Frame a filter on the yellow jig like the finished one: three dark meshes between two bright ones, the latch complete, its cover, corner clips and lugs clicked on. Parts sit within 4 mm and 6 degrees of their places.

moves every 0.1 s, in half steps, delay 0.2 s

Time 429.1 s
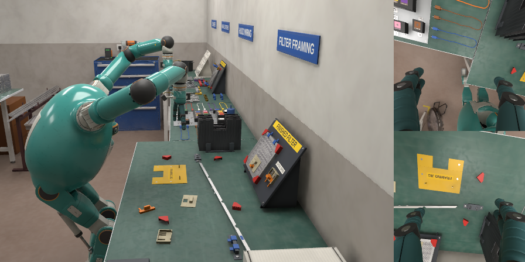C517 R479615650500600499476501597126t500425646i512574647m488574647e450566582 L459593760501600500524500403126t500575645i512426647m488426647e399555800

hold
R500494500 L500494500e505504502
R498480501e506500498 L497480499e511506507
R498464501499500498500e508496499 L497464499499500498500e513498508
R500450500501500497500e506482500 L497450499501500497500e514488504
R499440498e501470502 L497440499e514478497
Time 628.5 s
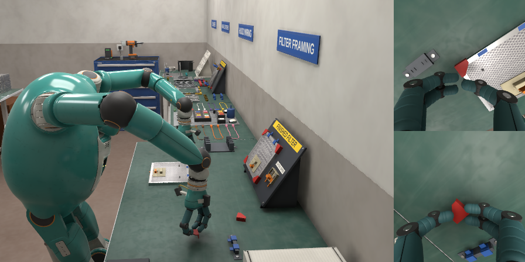C517 R495660502493599488556514582017t500482630i512516631m488516631e449556478 L485653655500600499448499414009t500514630i512488631m488488631e435574707

R462498577499430502500 L501500528498412499500
R456498590499422502500 L500500530497412501500
R452500597500418500500t500507496 L500502530497412501500e482492516
R452498597500418500500 L503500529498410499500
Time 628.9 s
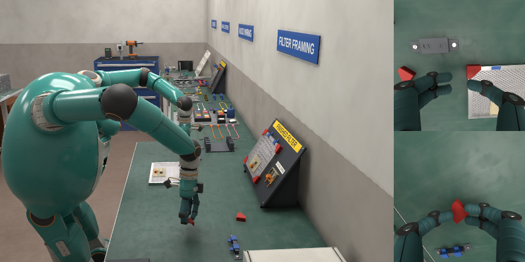C517 R488657516498599486514514598017t500482630i512516631m488516631e451551483 L485653661501600497513497401024t500521630i512480631m488480630e431574711

R452498597500418500500e529490548 L502500526498412499500
R452498597500418500500i500494497m500494498e529490555 L501498528499412497500
R450498596500418500500e529494559 L501500528499410497500
R452498597500416500500e529496564 L501500528499410497500
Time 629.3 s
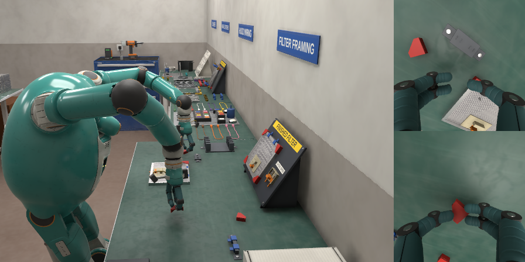C517 R478657537507599487455514588017t500482630i512516631m488516631e457550493 L485653667504600496570495429024t500521630i512480631m488480630e427572714

R452500597502418501500e529500568 L499502527499412497500
R452498597502418501500e526498573 L502500526499410497500
R451498594500418500500e521498578 L502500526502410496500
R453498595500418500500e517498582 L501500528502412496500
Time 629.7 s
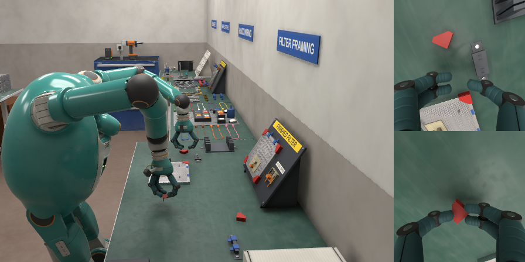C517 R467656558513599494412514545017t500482630i512516631m488516631e463549508 L486653673508600499599492488024t500521630i512480631m488480630e424572716

R453498595500418500500e513498585 L501500528502412496500
R453498595500418500500e510500587 L501502528501410498500
R454498593500418500500e504498584 L502500526503410499500
R457498588500424500500e498496579 L502500526504412497500
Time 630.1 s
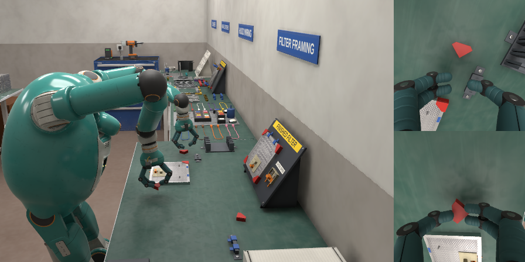C517 R458656576514599501401514493017t500482630i512516631m488516631e466549522 L486653678509599504589490544024t500521630i512480631m488480630e423571716

R463498576502434501500e493496567 L502500526504412497500
R473498558502448501500 L501502528503412499500
R480498541500464500500 L503500524503422499500
R486500529500476500500 L501500519503436499500
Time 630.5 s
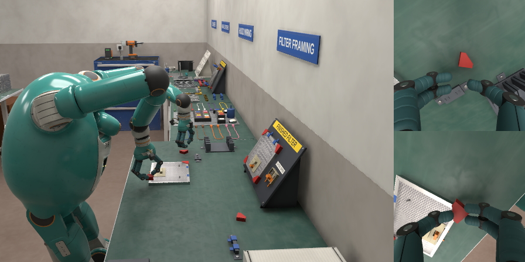C517 R449656595511599508420514441017t500482630i512516631m488516631e465548539 L486653684506599511543488589024t500521630i512480631m488480630e423572716

R494500515500486500500 L502500513503450499500
L501500510502464501500
R500500500 L502500505500482500500
L501500503500494500500
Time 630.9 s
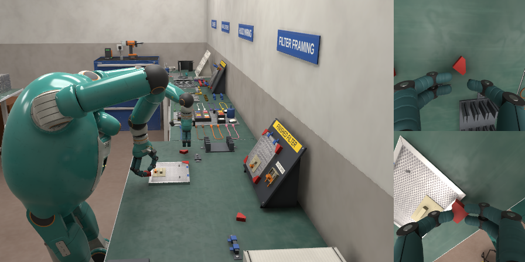C517 R446656602509599510434514426017t500482630i512516631m488516631e464548545 L486654689500599514495486599024t500521630i512480631m488480630e424573715

hold
hold
R507506490
R516512484
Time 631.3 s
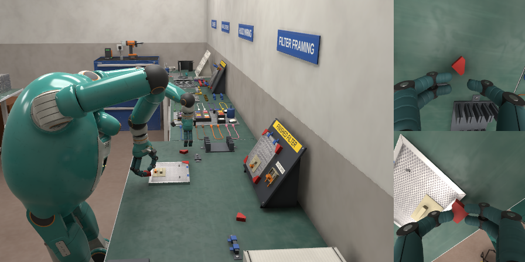C517 R446656602509599510434514426017t500482630i512516631m488516631e464548545 L486654689498599514487486598024t500521630i512480631m488480630e425573715

R519520478
R518526480500502500500
R511526488
R505522496
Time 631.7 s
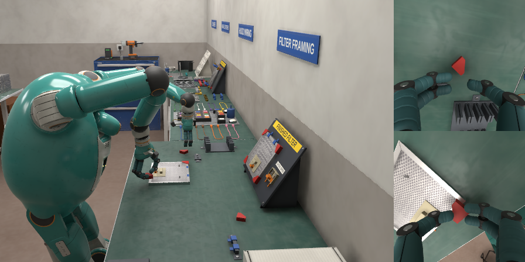C517 R448658599509599510434514426017t500482630i512516631m488516631e465550542 L487654689498599514487486598024t500521630i512480631m488480630e425573715

R504514505e501508507
R507506508e500500509
R504504505e499500506
R502508501
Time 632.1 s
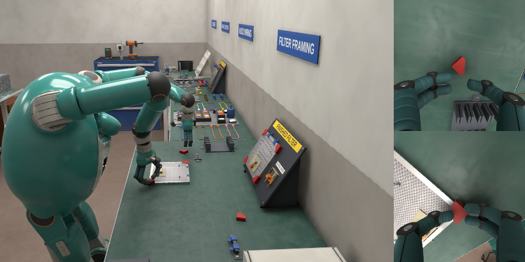C517 R450663597509599510433514427017t500482630i512516631m488516631e466554541 L487654689498599514487486598024t500521630i512480631m488480630e425573715

hold
hold
hold
hold
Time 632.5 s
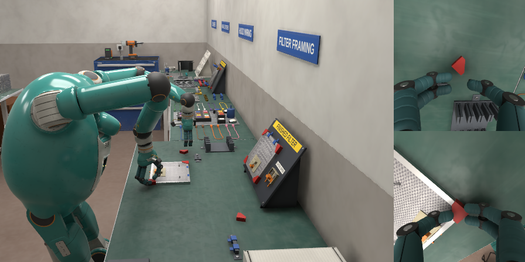C517 R451664598509599510433514427017t500482630i512516631m488516631e466554542 L487654689498599514487486598024t500521630i512480631m488480630e425573715

Rt500504498i500497498m500497498
Rt500500499i500500501m500499500
Rt500498500i500502500m500502500
Rt500497500i500503500m500503500
Rt500496500i500504500m500504500
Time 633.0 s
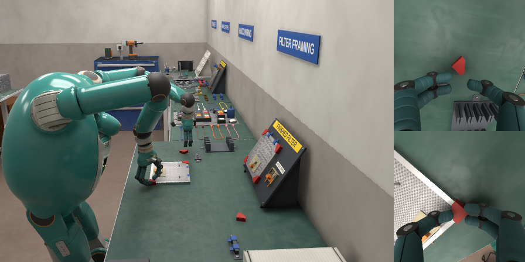C517 R451664598509599510433514427017t500482630i512516631m488516631e466554542 L486654689498599514487486598024t500521630i512480631m488480630e425573715

Rt500498500i500503500
hold
hold
R500498500
R500492500
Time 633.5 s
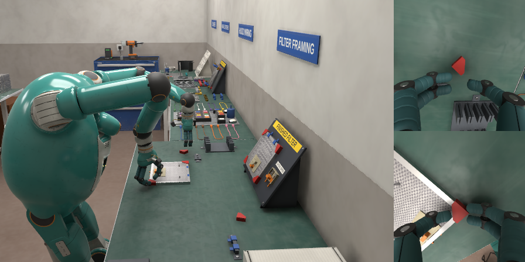C517 R451664598509599510433514427024t500478630i512520631m488520631e466554542 L487654689498599514487486598024t500521630i512480631m488480630e425573715

R500488500
R500488500
R500492500496500503500t500507500i500495500m500494500
R502498501491500509500
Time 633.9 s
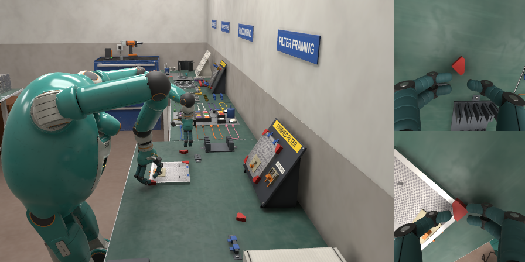C517 R451662598509599510434514427024t500478630i512520631m488520631e466552542 L487654689498599514487486598024t500521630i512480631m488480630e425573715

R503502504487500511500i500495500
R501504503487500511500t500503500i500494500m500494500
R499506502493500510500t500502500i500495500m500494500
R499510502t500502500i500494500m500494500
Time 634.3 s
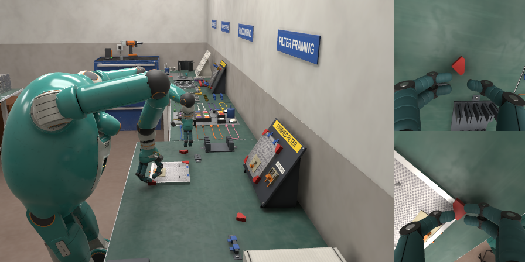C517 R451662598503600503433504426013t500485630i512515631m488514631e466552544 L487654689498599514487486598024t500521630i512480631m488480630e425573715

R500516500t500503499i500494499m500494499e500508512
R500522500t500504499i500494499m500494499
R500526500t500504500i500495500
R502534501
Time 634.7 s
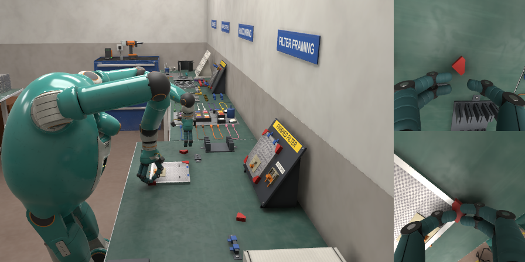C517 R451664598500600501433501426004t500487629i512509630m488508630e466554545 L486654689498599514487486598024t500521630i512480631m488480630e425573715

R504534502t500503501
R504534500497500501500i500498503
R504526500
R504502502500500500500 L504502502
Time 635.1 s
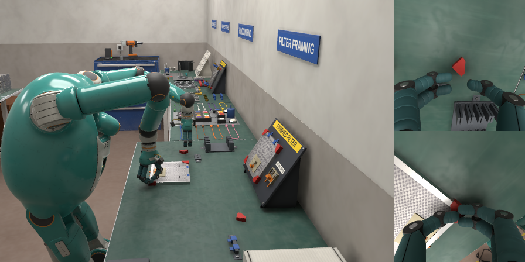C517 R450665598500600501433501426000t500491627i512506628m488505628e466555546 L486654689498599514487486598024t500521630i512480631m488480630e425573715

Rt500502503
Rt500503502
Rt500500501i500500501
Rt500500499i500499500m500498500
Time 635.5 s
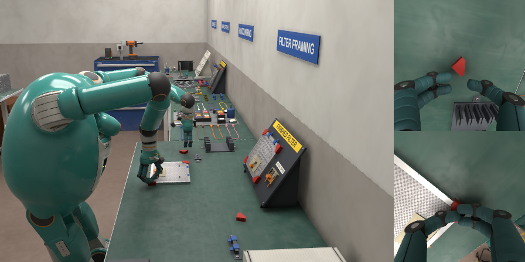C517 R451664598500600501433501426000t500493629i512505630m488504630e466554546 L486654689498599514487486598024t500521630i512480631m488480630e425574715

R500506500
R500504500
R501502498t500501500
R501500498
R503494499t500504498i500497499m500497499
R502486501t500505497i500496498m500496498
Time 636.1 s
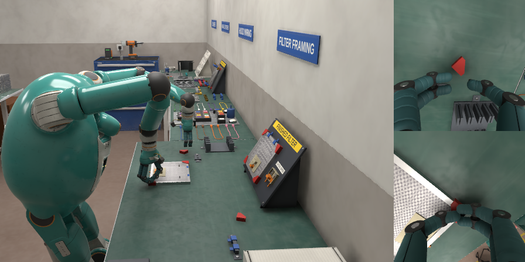C517 R451664598500600501433501426000t500493628i512504629m488503630e466554546 L486654689498599514487486598024t500521630i512480631m488480630e425573715

R497472505499500502500t500505497
R493460508
R492462507
R492474507t500504498
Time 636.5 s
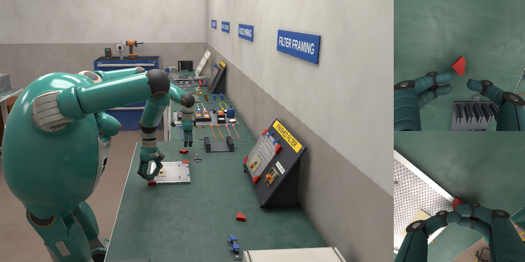C517 R450660599500600500433500426000t500495628i512503629m488502629e466552545 L486654689498599514487486598024t500521630i512480631m488480630e425573715

R495488504
hold
Rt500500501i500500501m500500501
R500500500m500500501
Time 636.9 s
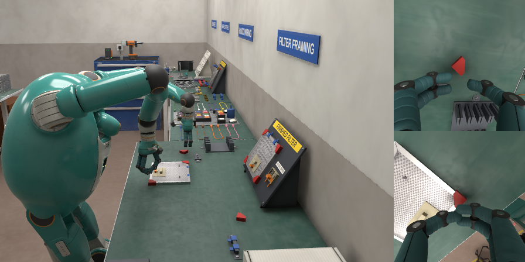C517 R449655600500600500433500426000t500495628i512503629m488502630e465548545 L486654689498599514487486598024t500521630i512480631m488480630e425573715

hold
hold
Rm500500499
hold
hold
hold
Rt500501499
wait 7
R512500491500502500500
R528500479501504498500t500497500i500504500m500503500
R548500462501506498500t500490500i500511500m500511500
R563500448501506498500t500485502i500515500m500515500e504492443
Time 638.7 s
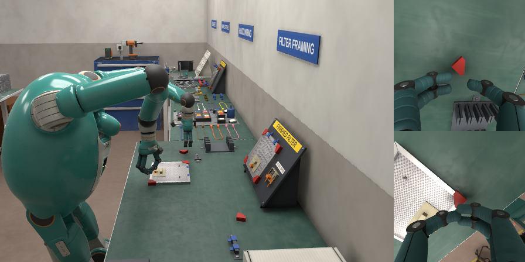C517 R450655599500600500433500426000t500494629i512503631m488504630e465548544 L486654689498599514487486598024t500521630i512480631m488480630e425573715

R575500438502508496500t500488501i500513500m500513500
R580500437502510496500t500493500
R581500435502510496500
R582500433502510496500
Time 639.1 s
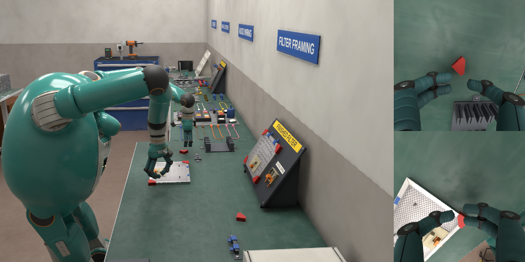C517 R463654589501600501429502429017t500482630i512516630m488516630e466547532 L486654689498599514487486598024t500521630i512480631m488480630e425573715

R579500434502510496500
R579500434502508496500
R581498435503508495500
R581500435502510496500e492510457
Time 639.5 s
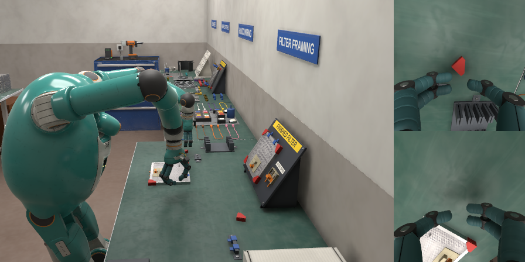C517 R480655575503600503424505435023t500479629i512520630m488519630e465549517 L486654689498599514487486598024t500521630i512480631m488480630e425573715

R580500437502510496500e492512464
R581500435502510496500e493516467
R579500434502510496500
R579500434502510496500
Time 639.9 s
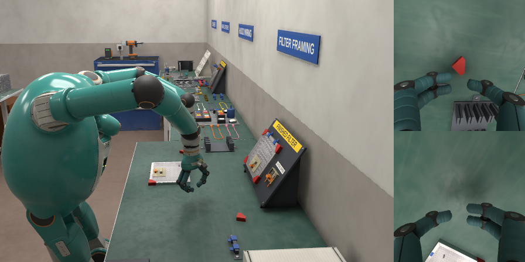C517 R497654561506600505420508440023t500479629i512520630m488519630e463551507 L486654689498599514487486598024t500521630i512480631m488480630e425573715

R581500435503508495500
R580498437501508494500
R577498437500510496500
R569500444502508496500
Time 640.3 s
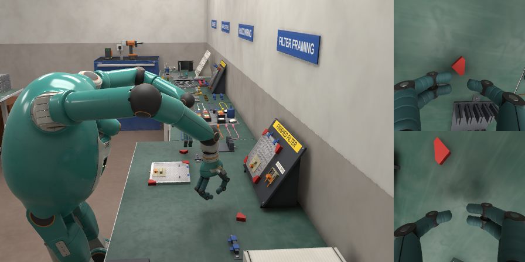C517 R515654547509599506416511446023t500479629i512520630m488519630e463557501 L486654689498599514487486598024t500521630i512480631m488480630e425573715

R551502457502506496500
R534500471499504497500
R518498487
hold
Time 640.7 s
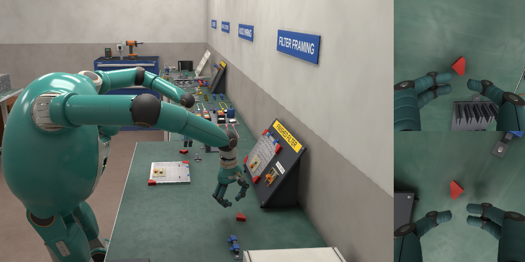C517 R529654535511599507414513451023t500479629i512520630m488519630e463563500 L486654689498599514487486598024t500521630i512480631m488480630e425573715

hold
hold
R506514494501502498500
R513528489
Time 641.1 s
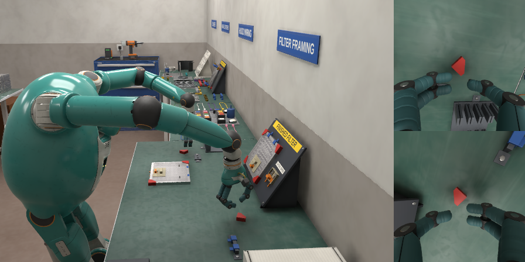C517 R532654534512599506413514452023t500479629i512520630m488519630e464565501 L486654689498599514487486598024t500521630i512480631m488480630e425573715

R514538487
R513540489
R507536495
R503528499
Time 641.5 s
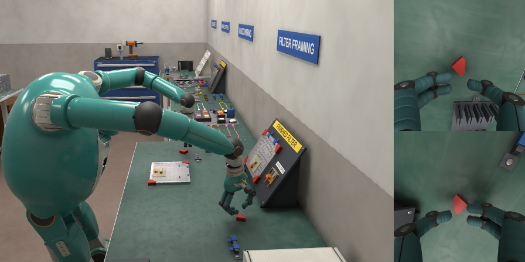C517 R534660531513599507413514453023t500479629i512520630m488519630e464569502 L486654689498599514487486598024t500521630i512480631m488480630e425573715

R500516500
hold
hold
Rt500506500i500496500m500496500
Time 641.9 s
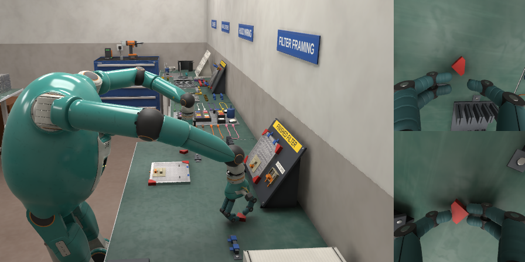C517 R535665531513599507413514453023t500479629i512520630m488519630e465574504 L486654689498599514487486598024t500521630i512480631m488480630e425573715

Rt500507500i500495500m500495500
hold
Rt500499500i500499500m500499500
R500502500t500502498i500498499m500498499
Rt500504497i500496498m500496498
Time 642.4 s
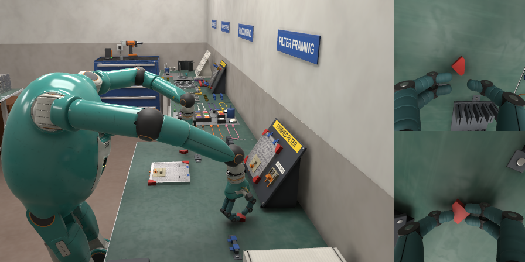C517 R535665531513599507413515453017t500483630i512517631m488517631e465574504 L486654689498599514487486598024t500521630i512480631m488480630e425573715

Ri500497498m500497498
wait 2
R500484500i500496498
R499470502
R494462511500494500500
R482470524502482501500
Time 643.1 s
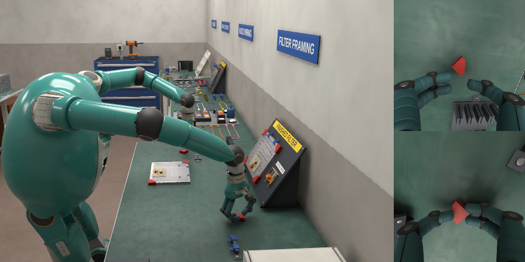C517 R535664531513599507413514453017t500483630i512517631m488517630e465573504 L486654689498599514487486598024t500521630i512480631m488480630e425573715

R469480545502464501500
R456492560500448500500
R445496575500436500500e500478504
R439496583500430500500
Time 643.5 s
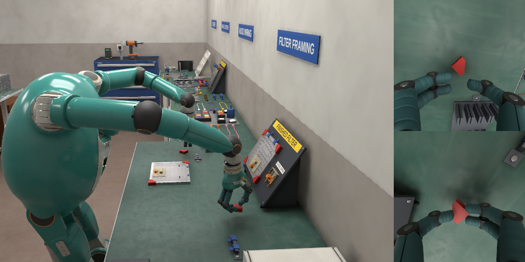C517 R531658536511599509421515441017t500483630i512517631m488517630e464568501 L486654689498599514487486598024t500521630i512480631m488480630e425573715

R436496588500426500500
R434498587500426500500
R436498588500428500500
R437496586500428500500
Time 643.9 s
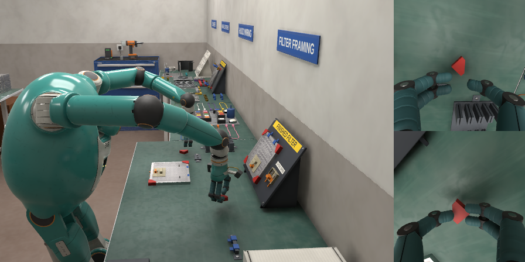C517 R518657553506599513460515410017t500483630i512517631m488517630e464564503 L486654689498599514487486598024t500521630i512480631m488480630e425573715

R436496588500428500500
R436496588500428500500
R436498588500426500500
R439498583499430502500
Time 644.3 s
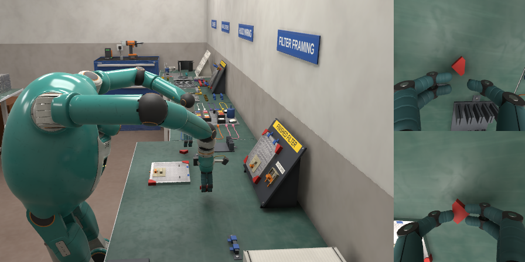C517 R504656572499599515512515402017t500483630i512517631m488517630e466564510 L486654689498599514487486598024t500521630i512480631m488480630e425573715

R445498575502438501500e508504557
R455498562502450501500
R467498544500464500500
R480500528500478500500
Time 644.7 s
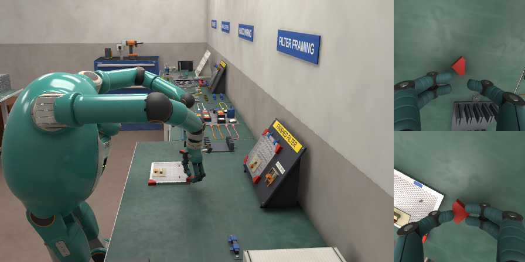C517 R491656590491599512559515421017t500483630i512517631m488517630e468566521 L486654689498599514487486598024t500521630i512480631m488480630e425573715

R492498514500490500500
R498500504500496500500
hold
hold
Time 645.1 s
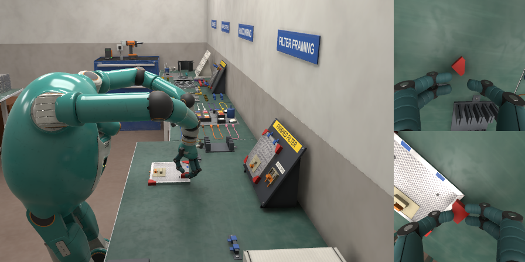C517 R486655597489599510574515434017t500483630i512517631m488517630e469566527 L486654689498599514487486598024t500521630i512480631m488480630e425573715

R505506507
R512514516
R515524519
R516528518
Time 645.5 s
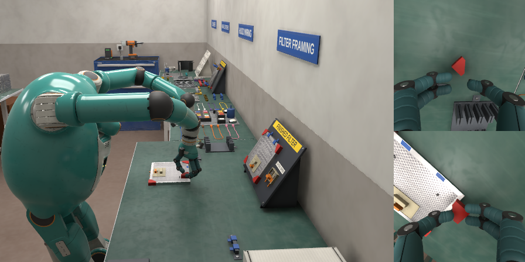C517 R486656597489599510574515434017t500483630i512517631m488517630e469567528 L486654689498599514487486598024t500521630i512480631m488480630e425573715

R510528510
R503522504
R495514504
R493506505
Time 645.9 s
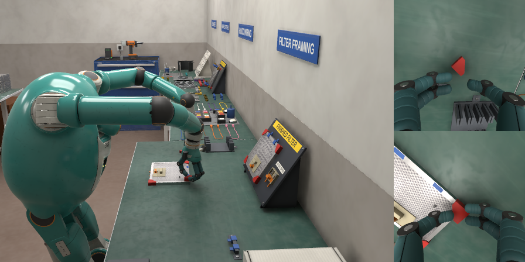C517 R489661601489599510574515434017t500483630i512517631m488517630e469572533 L486654689498599514487486598024t500521630i512480631m488480630e425573715

R495504504
R499506502
hold
hold
